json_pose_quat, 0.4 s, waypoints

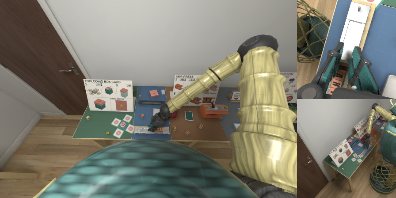R 438 -18 61, -16 39 -91, 99 1 -17, 21. Base. Camera 126 1 819, 62 1 -78, 2 -100 0
{"arm": {"position": [0.438, -0.018, 0.061], "rotation": [0.200, -0.699, -0.681, -0.084], "gripper": 0.021}, "base": [0.000, 0.000, 0.000]}

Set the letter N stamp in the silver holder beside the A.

{"arm": {"position": [0.438, -0.018, 0.056], "rotation": [0.180, -0.696, -0.687, -0.104], "gripper": 0.016}}
